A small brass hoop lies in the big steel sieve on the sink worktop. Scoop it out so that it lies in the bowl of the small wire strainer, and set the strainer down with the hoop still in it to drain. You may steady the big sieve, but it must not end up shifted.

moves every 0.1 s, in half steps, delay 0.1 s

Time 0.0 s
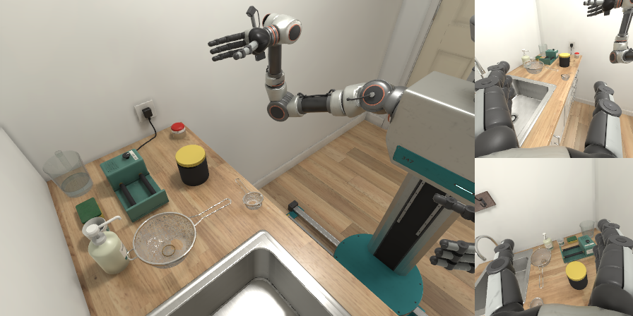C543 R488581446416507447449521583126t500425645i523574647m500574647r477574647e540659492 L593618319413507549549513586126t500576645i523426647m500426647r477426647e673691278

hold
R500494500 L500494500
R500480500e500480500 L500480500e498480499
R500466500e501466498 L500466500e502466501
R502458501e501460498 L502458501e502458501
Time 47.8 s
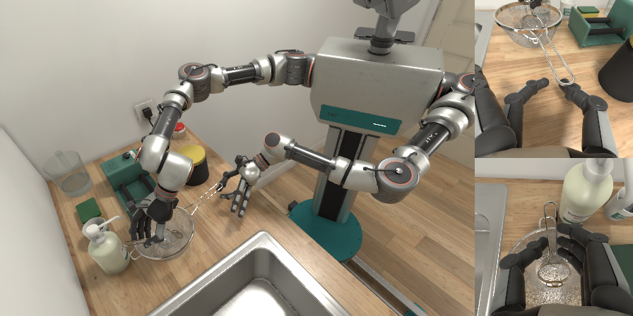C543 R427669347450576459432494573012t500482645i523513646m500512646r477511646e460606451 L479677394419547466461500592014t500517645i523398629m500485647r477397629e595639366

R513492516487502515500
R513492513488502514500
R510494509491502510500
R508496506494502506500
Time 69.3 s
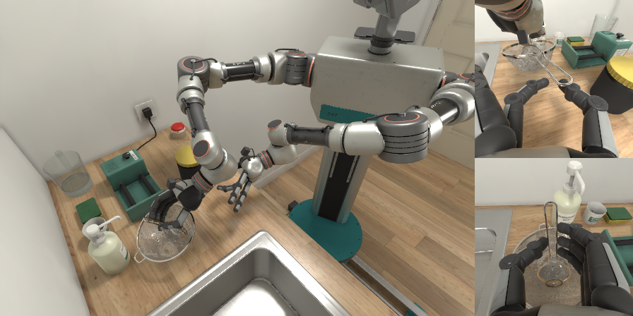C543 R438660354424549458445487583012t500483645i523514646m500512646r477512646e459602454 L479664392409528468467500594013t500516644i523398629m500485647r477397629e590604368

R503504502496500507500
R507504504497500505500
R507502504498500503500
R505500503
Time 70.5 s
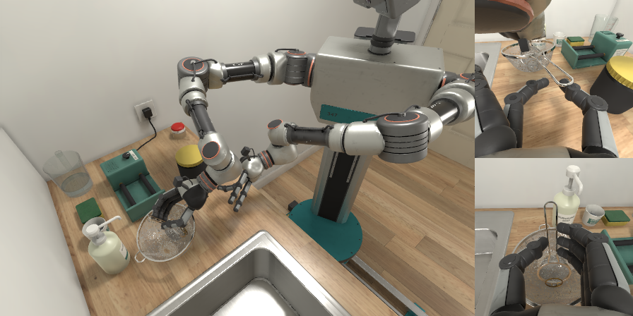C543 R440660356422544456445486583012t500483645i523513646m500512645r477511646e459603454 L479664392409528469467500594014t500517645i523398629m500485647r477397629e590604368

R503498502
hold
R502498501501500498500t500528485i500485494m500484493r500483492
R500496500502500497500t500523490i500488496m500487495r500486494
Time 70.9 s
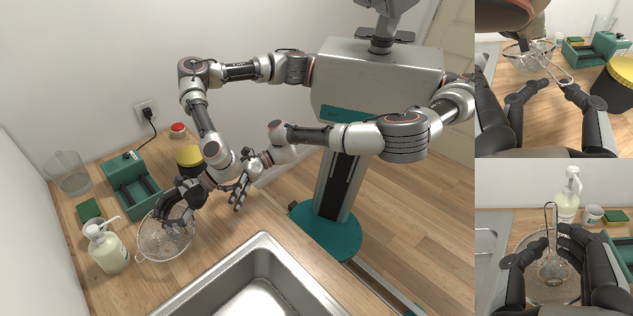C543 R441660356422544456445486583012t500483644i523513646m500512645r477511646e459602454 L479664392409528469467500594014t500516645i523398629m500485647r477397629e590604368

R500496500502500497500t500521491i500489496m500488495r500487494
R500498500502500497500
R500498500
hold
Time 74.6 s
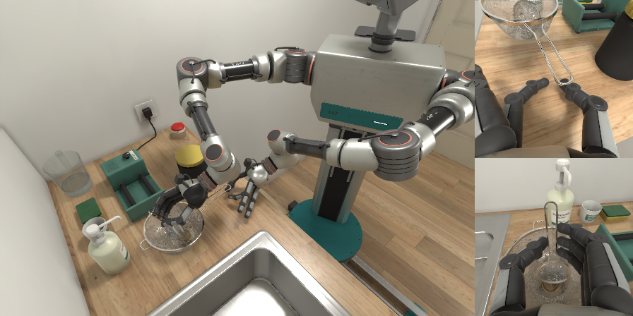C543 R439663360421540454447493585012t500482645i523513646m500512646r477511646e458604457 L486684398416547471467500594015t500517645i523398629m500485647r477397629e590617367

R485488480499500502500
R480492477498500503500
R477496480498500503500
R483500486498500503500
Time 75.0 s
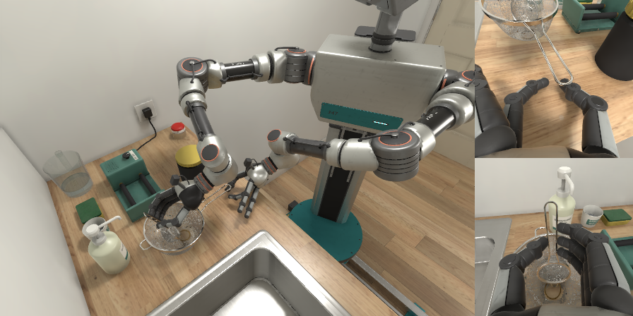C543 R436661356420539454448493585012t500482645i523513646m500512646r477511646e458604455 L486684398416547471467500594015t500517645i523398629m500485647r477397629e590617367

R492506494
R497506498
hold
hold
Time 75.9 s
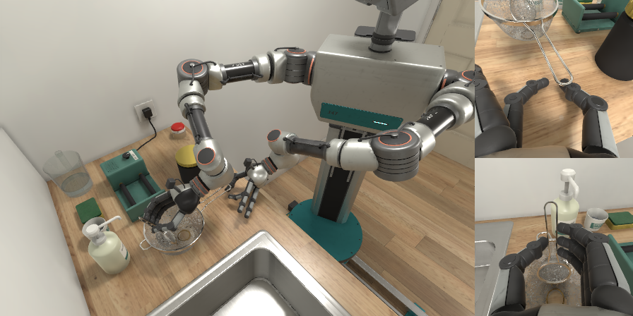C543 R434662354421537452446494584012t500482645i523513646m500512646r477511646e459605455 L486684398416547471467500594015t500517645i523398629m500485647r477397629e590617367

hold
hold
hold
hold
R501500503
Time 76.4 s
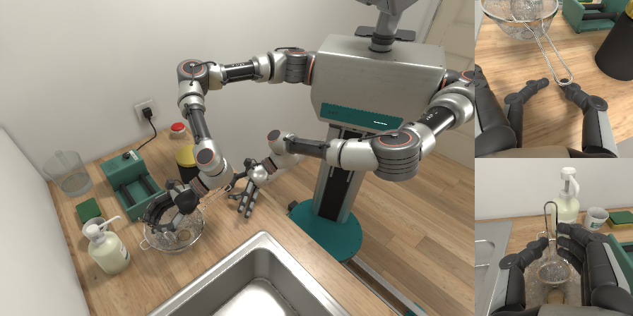C543 R434662354421538452446494584012t500482645i523513646m500512646r477511646e459605455 L486684398416547471467500594015t500517645i523398629m500485647r477397629e590617367

R502502504498498499500
R501502503501498496500
R500504500503500492500
R498504499504500493500i500489496r500488495
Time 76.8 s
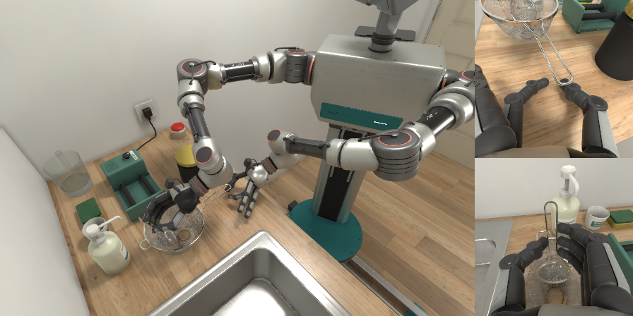C543 R434663354422540452446495584012t500482645i523513646m500512646r477511646e458605456 L486684398416547471467500594015t500517645i523398629m500485647r477397629e590617367

R498502499504500493500t500524489m500487495r500487495 L502500501
R498502499504500493500t500527487i500487495m500485494r500485494
R497502498504500493500t500530484i500485494m500483492r500483492 L502500501
R495502497504500493500t500527486i500486494m500485493r500484493 L502500501
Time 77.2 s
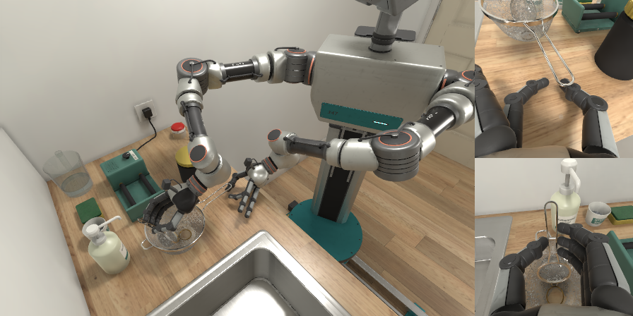C543 R433663354424545453446495584012t500483645i523514646m500512646r477511646e458604456 L486684399416547471467500594015t500517645i523398629m500485647r477397629e590617367

R496502495506500492500t500526487i500487495r500485493 L502500501
R493502496507500490500t500522490i500489496m500488495r500487495 L503500502
R492502494508500488500e502490497
R492500494509500487500e502490497 L502500501
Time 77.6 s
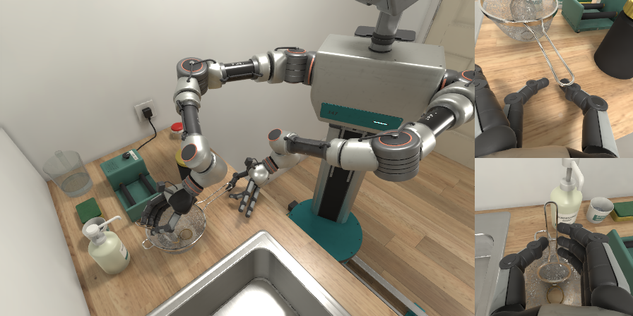C543 R432664353427552456445495584012t500483645i523514646m500512646r477512646e458604456 L487684399416547471467500594015t500517645i523398629m500485647r477397629e590617367

R492500494509498487500e502490497 L502500501
R495500497506498492500e501494498
hold
hold
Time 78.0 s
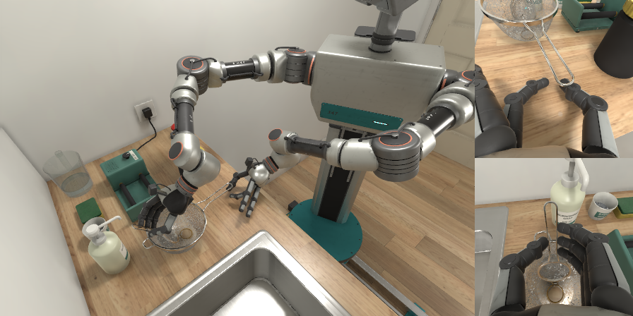C543 R431664352432560458444495583012t500483645i523514646m500513646r477512647e459602455 L487684399416547471467500594015t500517645i523398629m500485647r477397629e590617367

hold
hold
R495502497504498493500
R490502493508498488500 L502500501
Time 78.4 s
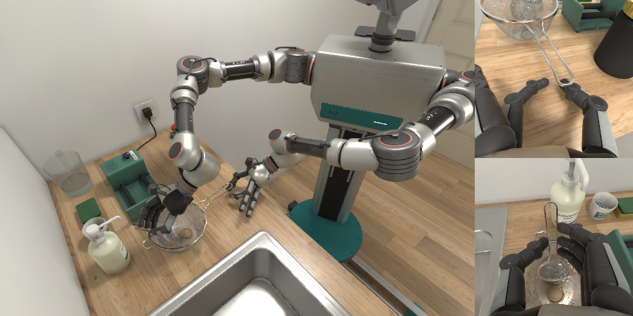C543 R431664352432560458444495583012t500483645i523514646m500513646r477512647e459602455 L487684399416547471467500594015t500517645i523398629m500485647r477397629e590617367

R490500493508498488500
R493500493508498488500
R494500494508498488500 L502500501
R495502497508500488500
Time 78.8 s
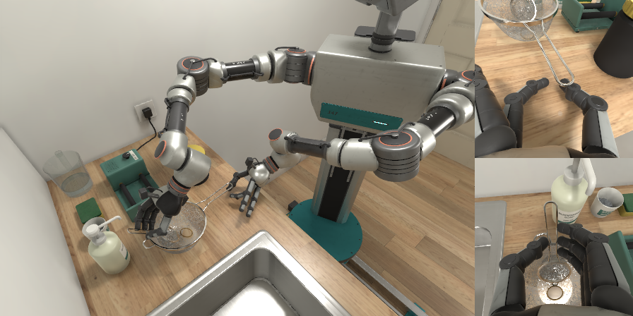C543 R429665351439569461443495582012t500483645i523514646m500513646r477512647e459602453 L487684399417547471467500594015t500517645i523398629m500485647r477397629e590617367

R497504498507500490500 L502500501
R498504499506500492500
R498502499503500495500
R500500500r500486494
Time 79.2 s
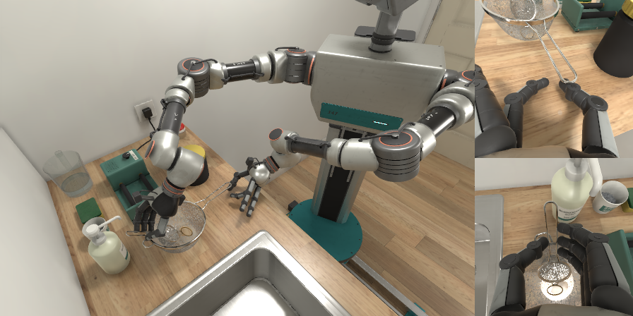C543 R428666350443575465442495581012t500483645i523514646m500513646r477512647e460602452 L487684400417547471467500594015t500517645i523398629m500485647r477397629e590617367

hold
hold
hold
R500500507496498492500
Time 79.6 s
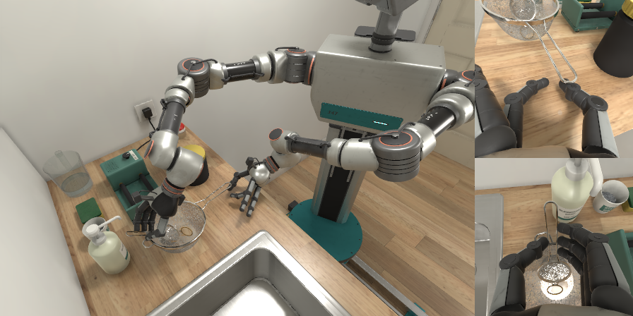C543 R428666350444575465442495581012t500483645i523514646m500513646r477512647e460602452 L487684400416547471467500594015t500517645i523398629m500485647r477397629e590617367

R498502513492496487500
R501502513494496491500t500523489m500487494r500485493
R506502509499498494500t500522490m500487495r500486493
R511504505
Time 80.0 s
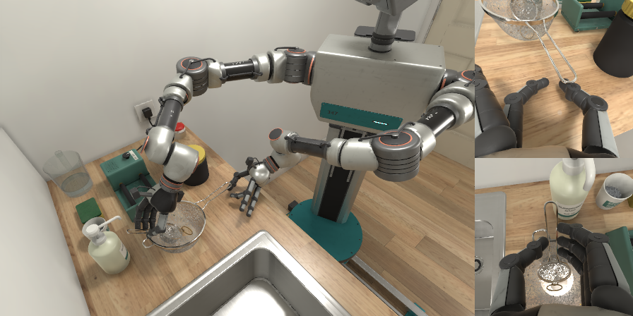C543 R429666353449577461440502580012t500483645i523514646m500513646r477511646e458603456 L487684400416547471467500594015t500517645i523398629m500485647r477397629e590617367

R513506506r500486494
R513504509498500503500
R514502512496500507500
R515502513493502510500
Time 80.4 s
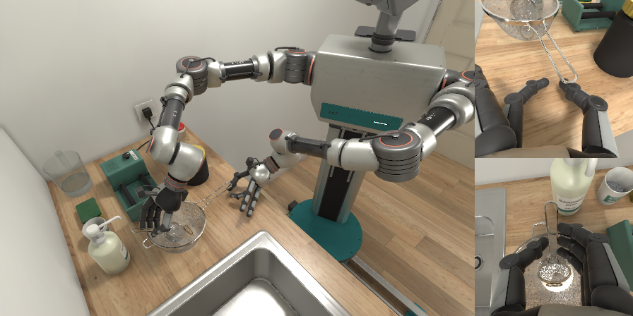C543 R432667354449576460440502580012t500483645i523514646m500513646r477511646e458603458 L487684400416547471467500594015t500517645i523398629m500485647r477397629e590617367

R518502512492502512500
R518500512492502512500
R514498512492502512500
R507498507
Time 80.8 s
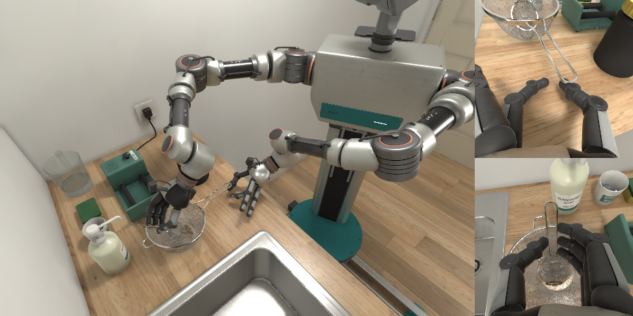C543 R435667357442569456441502581012t500483645i523514646m500513646r477511646e457603461 L487684400416547471467500594015t500517645i523398629m500485647r477397629e590617367

hold
R501500498500500500500
hold
hold
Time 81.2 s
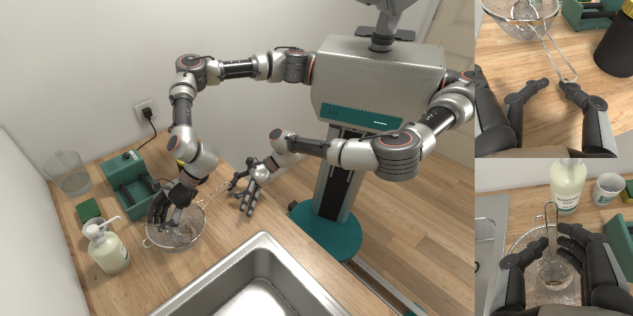C543 R436667357440567455441501581012t500483645i523514646m500513646r477511646e457603462 L487684400416547471467500594015t500517645i523398629m500485647r477397629e590617367

hold
R503500502499502502500
R507502504501502503500
R508502506
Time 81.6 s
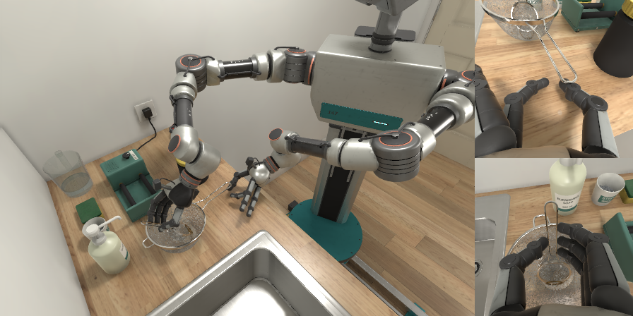C543 R436667358439566456442501581012t500483645i523514646m500513646r477511646e457603462 L487684400416547471467500594015t500517645i523398629m500485647r477397629e590617367

R508500506502502501500
R507498504
R505498503500500500500
R505498503
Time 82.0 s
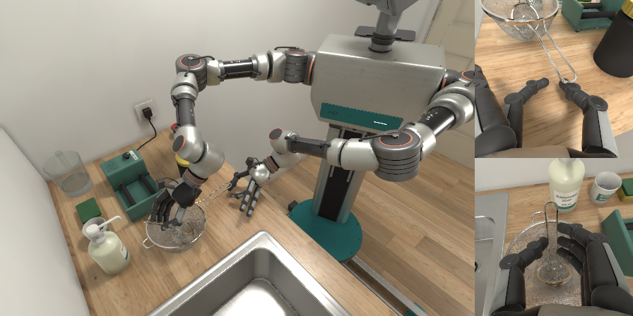C543 R438667359439566457443500582012t500483645i523514646m500513646r477511646e457603461 L487684400416547471467500594015t500517645i523398629m500485647r477397629e590617367

R503496502
R503496502
R503496502
R503496502e501490503
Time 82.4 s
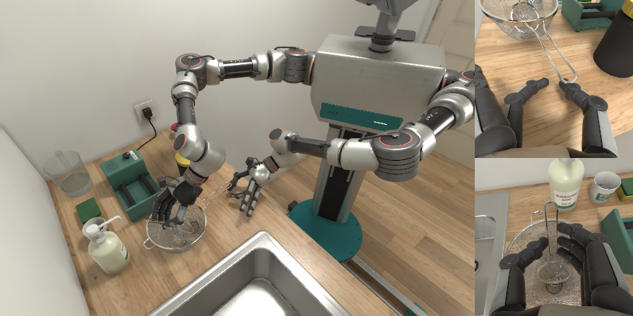C543 R439666359439566457442500582012t500483645i523514646m500513646r477511646e457603462 L487684400416547471467500594015t500517645i523398629m500485647r477397629e590617367

R502496501
hold
hold
hold
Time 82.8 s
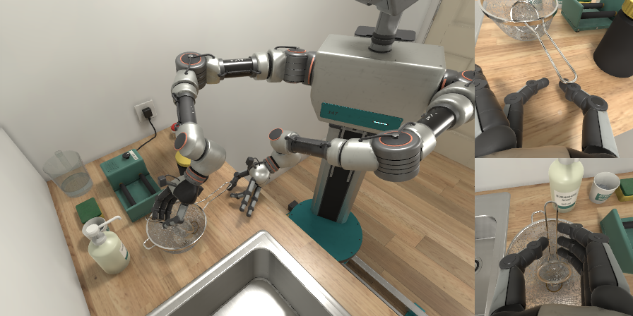C543 R439665359439566457442500582012t500483645i523514646m500513646r477511646e457602462 L487684400416547471467500594015t500517645i523398629m500485647r477397629e590617367

hold
R502500501
hold
hold
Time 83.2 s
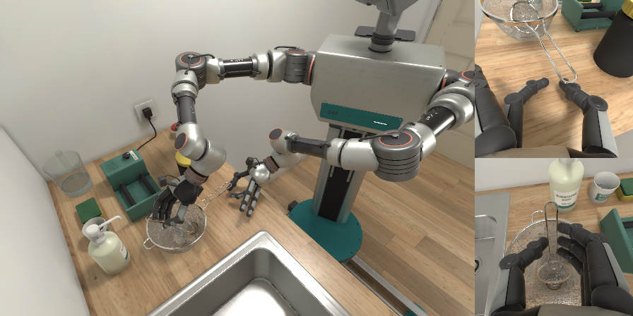C543 R439665360439566457442500582012t500483645i523514646m500513646r477511646e457602462 L487684400416547471467500594015t500517645i523398629m500485647r477397629e590617367

hold
hold
hold
hold
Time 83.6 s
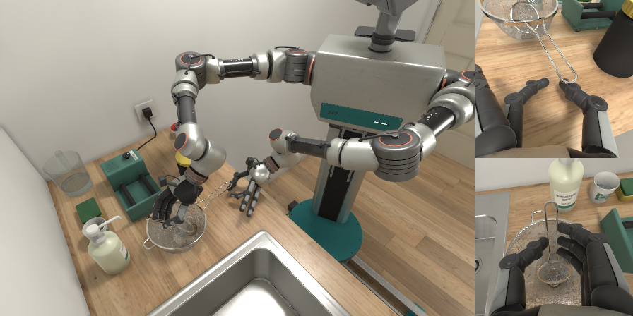C543 R439665360439566457442500582012t500483645i523514646m500513646r477511646e457602462 L487684400416547471467500594015t500517645i523398629m500485647r477397629e590617367

R508498496500494507500
R516496491499488516500
R515496496497494515500
R509496501497500512500
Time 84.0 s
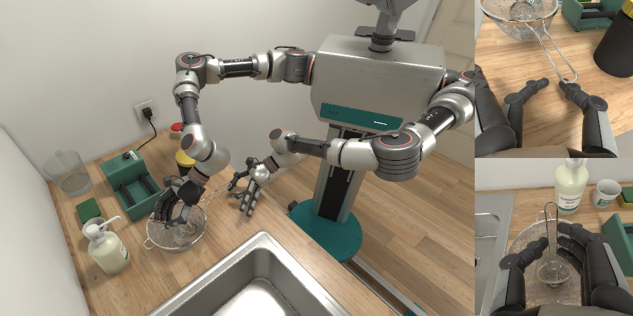C543 R441665358436561453438496579012t500483645i523514646m500513646r477511646e457601462 L487684400416547471467500594015t500517645i523398629m500485647r477397629e590617367

R505498503496504509500
R505500503496504509500
R505498503496504509500
R505498503496504509500
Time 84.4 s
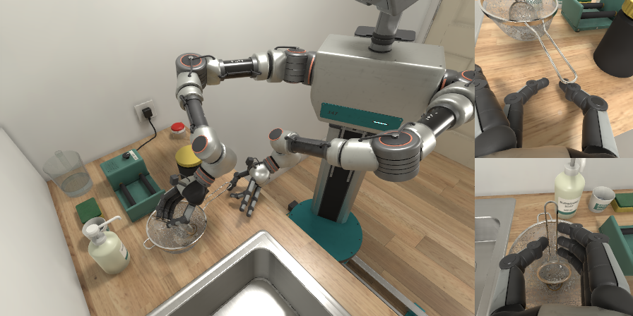C543 R442664359431555453440494580012t500483645i523514646m500513646r477511646e457602461 L487684400416547471467500594015t500517645i523398629m500485647r477397629e590617367

R505498503497504508500
R505500503497504508500
R503500502497502508500
R502500501497500505500t500523489m500486494r500485493
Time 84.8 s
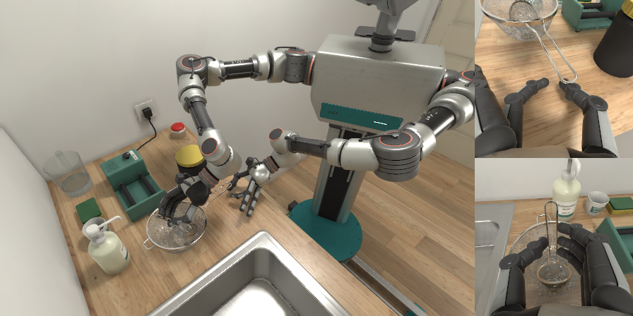C543 R443664360426549453443493582012t500483645i523514646m500513646r477511646e458602459 L487684400416547471467500594015t500517645i523398629m500485647r477397629e590617367

Rt500522490r500486494 Lt500499500
Rm500487494
R498500499
R497500498
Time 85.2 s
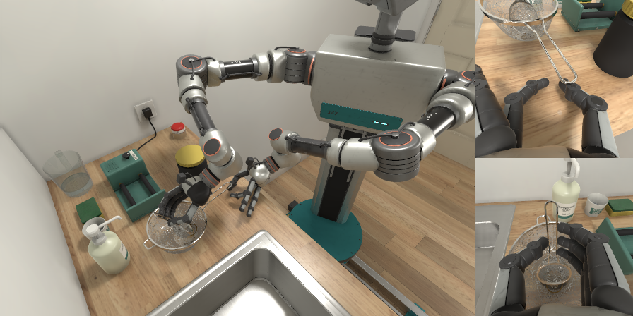C543 R443664360426547453443493582012t500483645i523514646m500513646r477511646e458603459 L487684400416547471467500594014t500517645i523398629m500485647r477397629e590617367

hold
hold
hold
R499496497499500502500
R494494494497502505500
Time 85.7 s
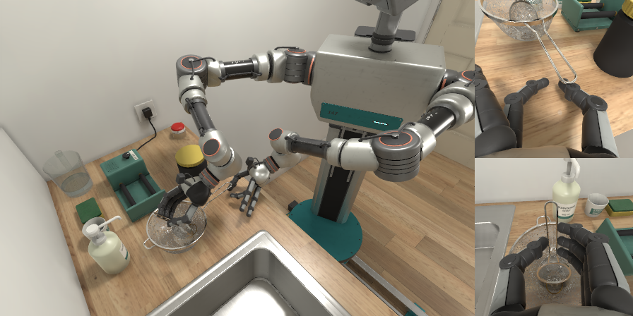C543 R443664360426547453443493582012t500483645i523514646m500512646r477511646e458603459 L487684400416547471467500594014t500516645i523398629m500485647r477397629e590617367

R488494492497502505500
R487496491498500503500
R487498491498500503500
R490500493497500505500
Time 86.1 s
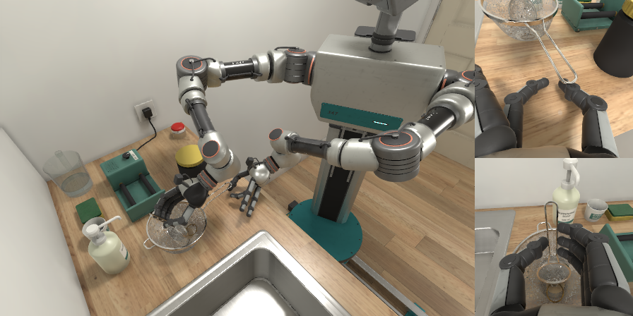C543 R440662358424544452444493582012t500483645i523514646m500512646r477511646e458603458 L487684400416547471467500594014t500516645i523398629m500485647r477397629e590617367

R495502497
R498504499498500503500
R502504501
R503504499
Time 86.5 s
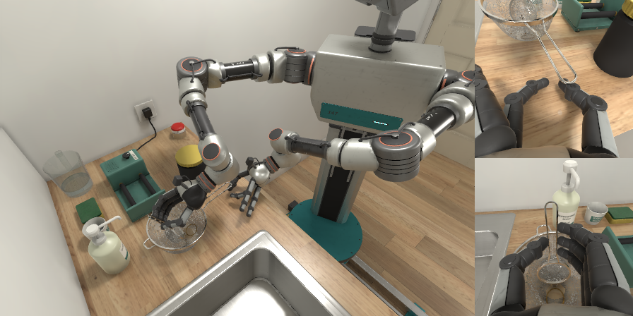C543 R439663357423541451444493583012t500483645i523514646m500512646r477511646e458604457 L487684400416547471467500594014t500516645i523398629m500485647r477397629e590617367

R502502501
R503502502
hold
hold
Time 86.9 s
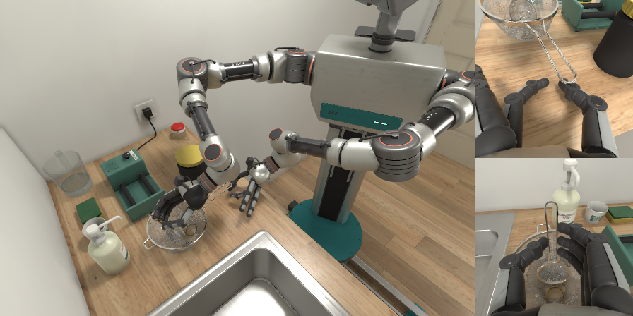C543 R440663357423541451444493583012t500483645i523514646m500512646r477511646e458604457 L487684400416547471467500594014t500516645i523398629m500485647r477397629e590617367

hold
R503500502501500503500
R506500502
R506502502
R505502503
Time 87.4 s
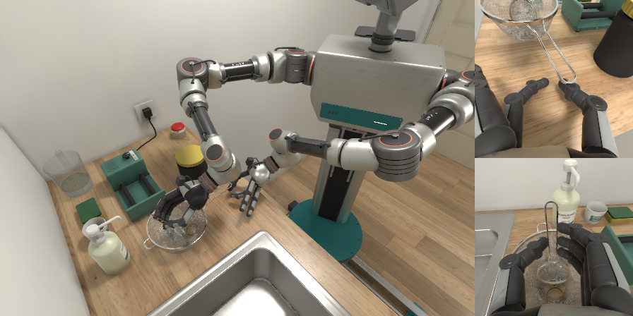C543 R441663358422540451444492583012t500483645i523514646m500513646r477511646e458604457 L487684400416547471467500594014t500516645i523398629m500485647r477397629e590617367

R505502503
R505502503
hold
hold
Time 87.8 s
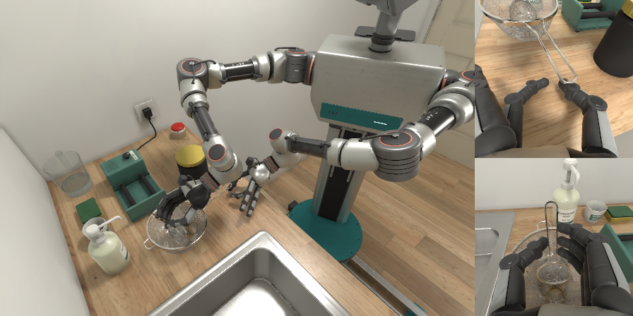C543 R442664358422540451444492583012t500483645i523514646m500513646r477511646e458604457 L487684400416547471467500594014t500516645i523398629m500485647r477397629e590617367

hold
hold
hold
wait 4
R503500502
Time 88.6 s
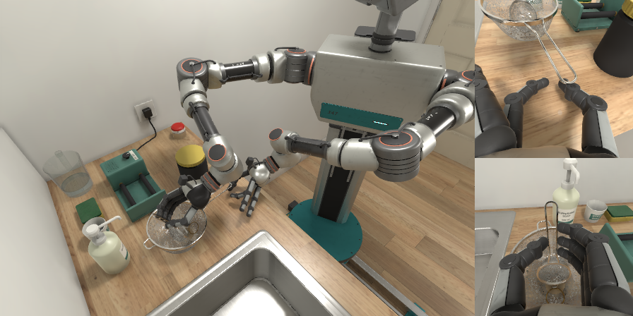C543 R442664358422540451444492583012t500483645i523514646m500513646r477511646e458604457 L487684400416547471467500594014t500516645i523398629m500485647r477397629e590617367

R507500504
R508500506
R507502504
R503500502
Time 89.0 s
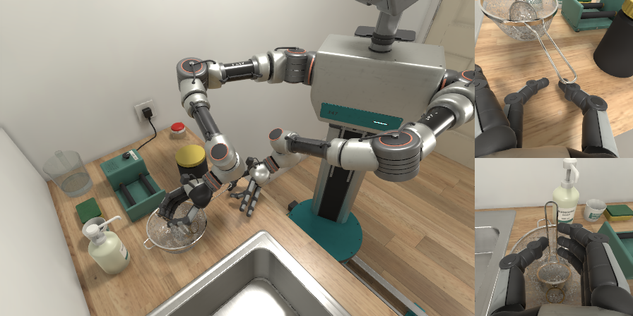C543 R443664359422540451444492583012t500483645i523514646m500513646r477511646e458604457 L487684400416547471467500594014t500516645i523398629m500485647r477397629e590617367

R502500501503500499500
R502498501
R502498501501500498500
R502498501
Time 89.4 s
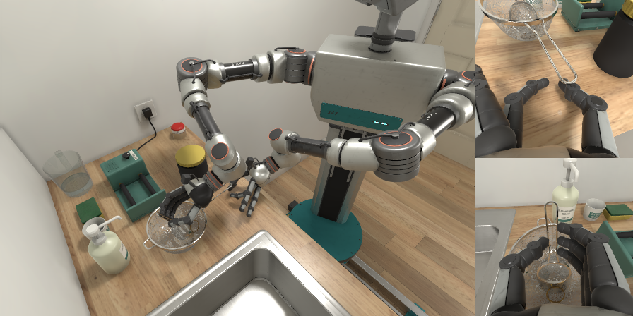C543 R444664360422541452444491583012t500483645i523514646m500512646r477511646e458604457 L487684400416547471467500594014t500516645i523398629m500485647r477397629e590617367

R502498501501500498500
R502498501
R502498501501500498500
hold
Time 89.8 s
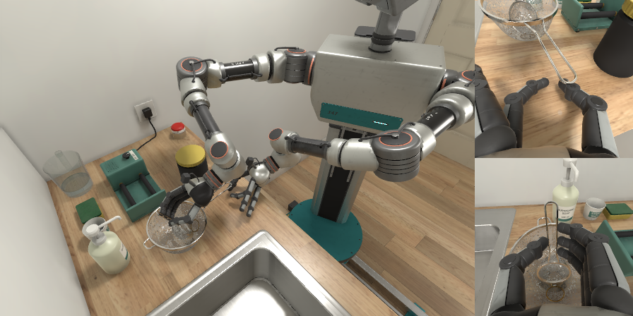C543 R444663360423542452444491583012t500483645i523514646m500512646r477511646e458604457 L487684400416547471467500594014t500516645i523398629m500485647r477397629e590617367

hold
R500500500
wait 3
R500500500501500498500
R502500501502500497500
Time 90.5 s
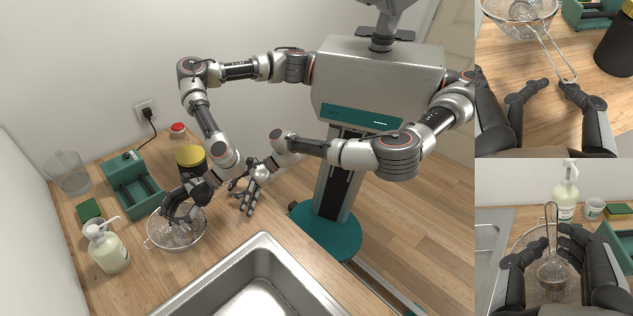C543 R444663360423542452444491582012t500483645i523514646m500512646r477511646e458604457 L487684400416547471467500594014t500516645i523398629m500485647r477397629e590617367

R501500503502500497500
R501500503503500495500
R500500500504500493500
R498500499504500493500 Lt500501500
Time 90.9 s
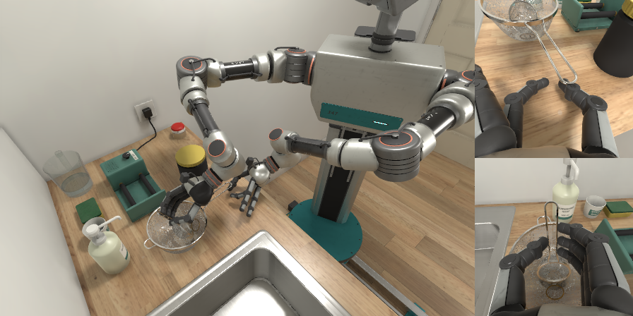C543 R444663360424545453444491582012t500483645i523514646m500513646r477511646e458603458 L487684400416547471467500594014t500516645i523398629m500485647r477397629e590617367

R498498499504500493500
R498498499504500493500e502488497
R498498499504500493500e502488497
R497498498504500493500
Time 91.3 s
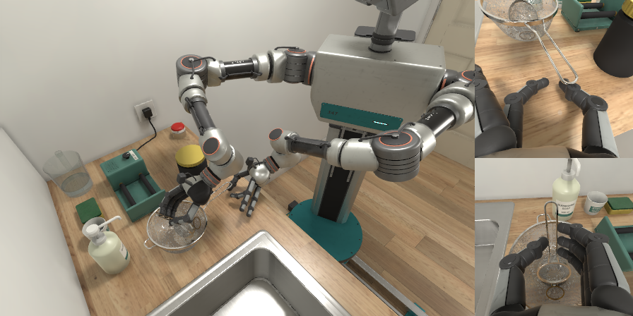C543 R444663360427551455443491582012t500483645i523514646m500513646r477511646e458602458 L487684400416547471467500594015t500517645i523398629m500485647r477397629e590617367

R497498498506500492500
R497498498506500492500 Lt500499500
R497500498504500493500
R498500499504500493500
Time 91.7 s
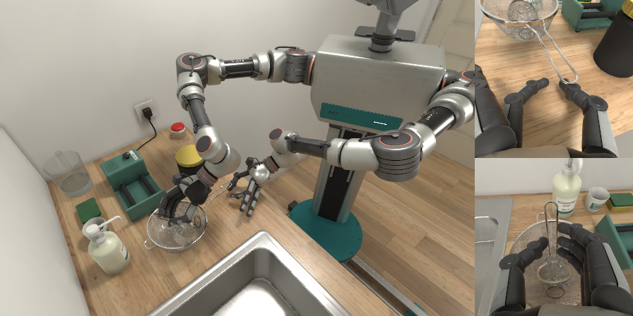C543 R443663360430556457443491582012t500483645i523514646m500513646r477511646e458601458 L487684400416547471467500594015t500517645i523398629m500485647r477397629e590617367

hold
hold
hold
R498500499
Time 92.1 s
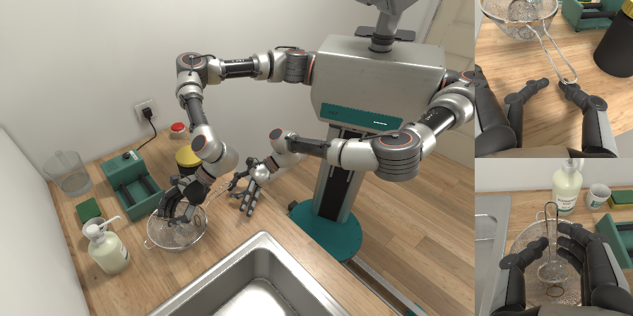C543 R443663359431559458443491582012t500483645i523514646m500513646r477511646e458600458 L487684400416547471467500594014t500516645i523398629m500485647r477397629e590617367

R498502499
hold
R498502499
R498504499
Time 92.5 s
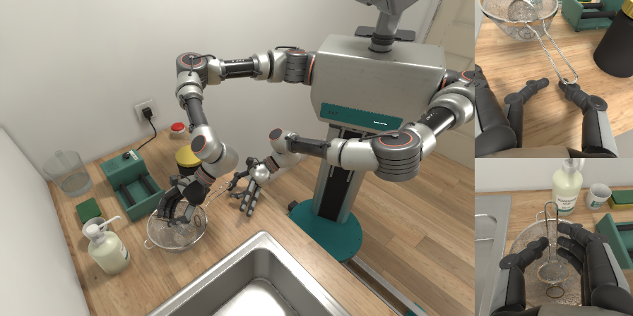C543 R443663359431559458443491582012t500483645i523514646m500513646r477511646e458600458 L487684400416547471467500594014t500516645i523398629m500485647r477397629e590617367

hold
R500502500
R498502499
R498502499 Lt500501500
